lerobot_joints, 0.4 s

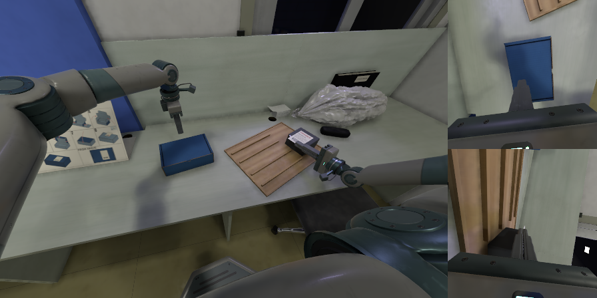R joints 36 95 -92 111 93 46 -106, 509 -570 83, 97 15 -16, 16 3 99, 0. L joints 99 4 -103 63 102 -82 -32, 717 -26 165, 3 0 -100, -100 -2 -3, 0. Torso joints 635. Base. Head -20 46. Camera 130 -31 611, 65 -24 -72, -34 -94 0
{"right_j1.pos": 35.9, "right_j2.pos": 94.9, "right_j3.pos": -91.6, "right_j4.pos": 110.9, "right_j5.pos": 93.2, "right_j6.pos": 45.8, "right_j7.pos": -105.6, "right_grip.pos": 0, "left_j1.pos": 98.8, "left_j2.pos": 4.1, "left_j3.pos": -102.9, "left_j4.pos": 62.6, "left_j5.pos": 101.9, "left_j6.pos": -82.4, "left_j7.pos": -31.8, "left_grip.pos": 0, "t1.pos": 634.7, "forward.pos": 0.0, "left.pos": 0.0, "turn_left.pos": 0.0, "pan.pos": -20.1, "tilt.pos": 45.9}

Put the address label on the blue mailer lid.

{"right_j1.pos": 37.0, "right_j2.pos": 98.2, "right_j3.pos": -89.3, "right_j4.pos": 114.3, "right_j5.pos": 92.8, "right_j6.pos": 45.2, "right_j7.pos": -104.7, "right_grip.pos": 0, "left_j1.pos": 98.8, "left_j2.pos": 4.1, "left_j3.pos": -102.9, "left_j4.pos": 62.7, "left_j5.pos": 101.9, "left_j6.pos": -82.4, "left_j7.pos": -31.7, "left_grip.pos": 0, "t1.pos": 634.7, "forward.pos": 0.0, "left.pos": -0.1, "turn_left.pos": 0.0, "pan.pos": -20.1, "tilt.pos": 45.8}
